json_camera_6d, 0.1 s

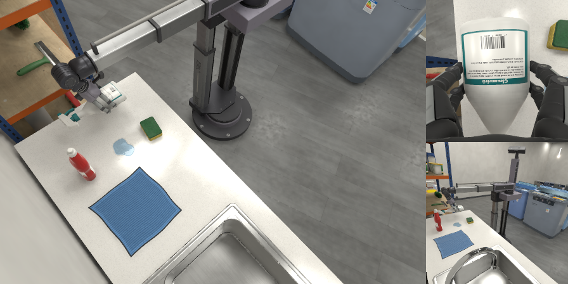R -460 -180 1321, 21 20 96, 67 68 -29, 97, tips 19 -58 148, 18 55 147, -18 54 147, -18 -56 147. Camera 1235, 8 -45 -89
{"arm": {"position": [-0.460, -0.180, 1.321], "rotation": [0.713, -0.701, -0.014, 0.668, 0.685, -0.292], "gripper": 0.097, "thumb": [0.019, -0.058, 0.148], "index": [0.018, 0.055, 0.147], "middle": [-0.018, 0.054, 0.147], "ring": [-0.018, -0.056, 0.147]}}

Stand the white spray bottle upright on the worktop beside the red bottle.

{"arm": {"position": [-0.460, -0.181, 1.319], "rotation": [0.715, -0.699, -0.006, 0.668, 0.685, -0.292], "gripper": 0.082, "thumb": [0.019, -0.038, 0.149], "index": [0.018, 0.021, 0.144], "middle": [-0.018, 0.021, 0.144], "ring": [-0.018, -0.020, 0.144]}}
